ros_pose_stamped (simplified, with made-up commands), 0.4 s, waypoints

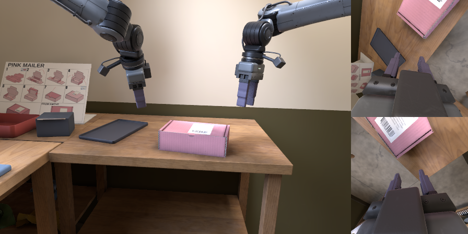R 229 -120 982, -3 8 -100, 92 -39 -6, 50. L 151 208 984, 48 4 -87, -78 -44 -45, 50. Base. Camera -635 -127 1130, 94 26 -24, 27 -96 2
right_pose: {position: {x: 0.2291, y: -0.1196, z: 0.9816}, orientation: {x: -0.832, y: -0.552, z: -0.009, w: 0.042}}
right_gripper: {position: 0.0502}
left_pose: {position: {x: 0.1510, y: 0.2077, z: 0.9839}, orientation: {x: -0.824, y: 0.508, z: -0.202, w: 0.149}}
left_gripper: {position: 0.0501}
base: {forward: 0.0000, left: 0.0000, turn_left: 0.000}

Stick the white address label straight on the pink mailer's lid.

finished: true
